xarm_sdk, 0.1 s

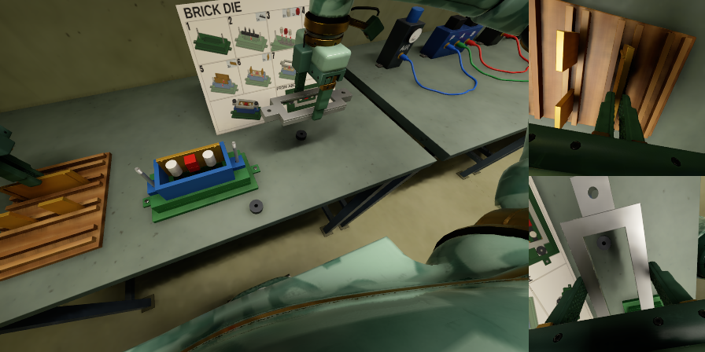R 481 -241 146, 0 0 -100, -100 0 0, 80. L 537 372 75, 0 0 -100, 100 0 0, 8. Base. Camera 180 -24 398, 50 -18 -85, -35 -94 0
right.set_servo_cartesian([481.1, -240.8, 146.1, 179.9, 0.0, -89.9])
right.set_gripper_position(618)
left.set_servo_cartesian([536.8, 371.7, 75.4, -180.0, 0.1, 90.2])
left.set_gripper_position(60)
base.move(0.0, 0.0, 0.0)

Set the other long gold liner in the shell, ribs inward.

right.set_servo_cartesian([481.0, -240.4, 148.8, 180.0, 0.0, -90.0])
right.set_gripper_position(540)
left.set_servo_cartesian([536.2, 371.2, 87.7, -179.9, 0.1, 89.7])
left.set_gripper_position(0)
